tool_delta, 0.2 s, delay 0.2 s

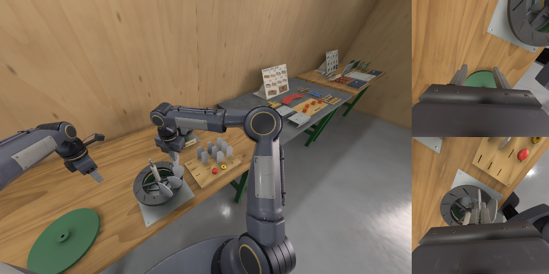R -142 478 399, 1 100 0, 94 -1 -35, 2. L -454 495 323, 1 100 0, 78 -1 -63, 60. Base. Camera 672, 0 66 75, 100 0 0

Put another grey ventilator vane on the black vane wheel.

R500499511502500498498 L500500500 B500500500
